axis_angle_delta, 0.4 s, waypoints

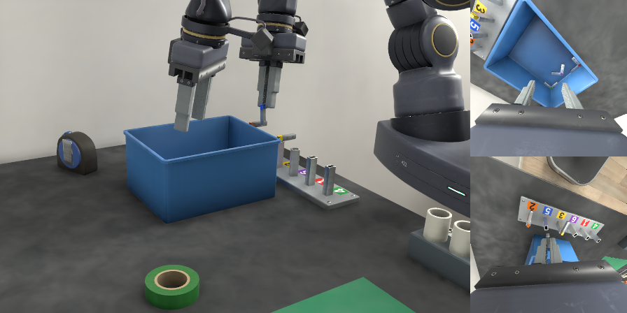R 443 -166 973, 17 21 -96, -55 83 9, 5. L 620 -80 983, 11 -11 -99, 68 73 -1, 55. Camera 884 676 1222, -39 -85 -35, -92 40 4

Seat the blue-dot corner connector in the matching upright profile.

right position: -1.3 -0.8 -1.5; rotation: -0.86 -0.52 0.05 4.4; gripper: 0.0
left position: 0.5 -0.3 -0.3; rotation: 0.67 0.41 0.62 1.5
